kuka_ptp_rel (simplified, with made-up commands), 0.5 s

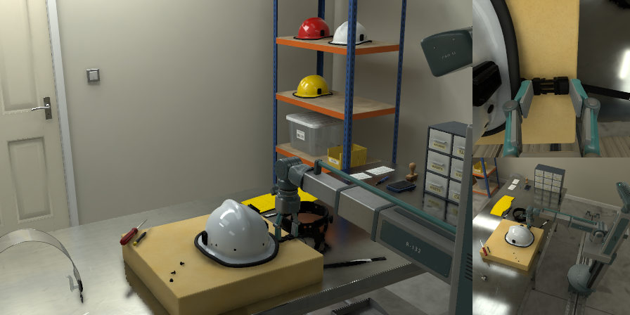R joints -6 96 132 132 2 -95 8, 767 79 112, 1 3 -100, -4 -100 -3, 51. Torso joints 675. Camera -733 1083 937, 84 -46 -30, -48 -87 -2

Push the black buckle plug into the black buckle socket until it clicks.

PTP_REL {A1 -0.15, A2 -0.11, A3 0.9, A4 0.9, A5 -0.14, A6 -0.07, A7 0.16}
GRIP(46.1)
